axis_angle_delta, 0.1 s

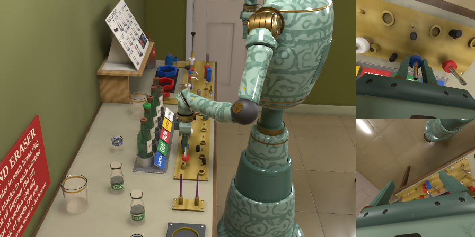R 255 -417 293, -1 0 -100, -1 100 0, 110. L 277 350 42, 0 0 -100, -35 94 1, 29. Base. Camera -300 1708 1011, 36 -79 -50, -91 -41 1

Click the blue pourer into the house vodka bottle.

right position: 0.0 0.0 0.0
left position: 0.0 0.0 0.0; gripper: 2.0
base: 0.0 0.0 0.0
